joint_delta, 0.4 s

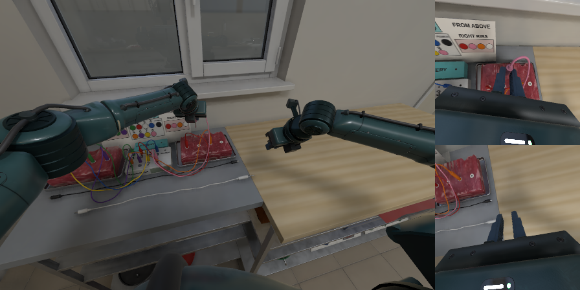R joints 70 74 -70 124 59 -71 52, 478 -310 167, 57 0 -82, 0 -100 0, 19. L joints 94 -5 -101 46 69 -50 48, 702 -74 189, 67 -18 -72, -26 -97 0, 11. Torso joints 375. Base. Head -14 39. Camera 112 -21 514, 75 -19 -63, -25 -97 0

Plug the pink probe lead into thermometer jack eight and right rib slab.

L446496481495446539538489 B500500500
